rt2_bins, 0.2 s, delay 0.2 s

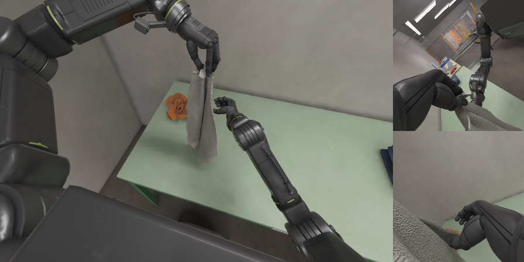R 545 84 1164, 29 88 -38, 95 -31 0, 35, tips 13 15 105, 18 63 105, 3 64 105, -10 64 102, -24 67 92. L 469 101 1352, -5 -26 -97, 16 95 -26, 2, tips 15 -29 106, 18 -44 106, 4 -43 106, -11 -39 103, -23 -40 92. Base. Head 17 54. Camera 124 23 1585, 55 17 -81, 29 -96 0

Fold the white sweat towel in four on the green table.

0 126 129 128 128 128 128 184 128 130 128 128 125 128 128 126 128 128 125 128 128 126 128 128 128 128 128 128 128 255 128 128 128 128 128 128 128 128 128 128 128 128 128 128 128 128 128 128 128 128
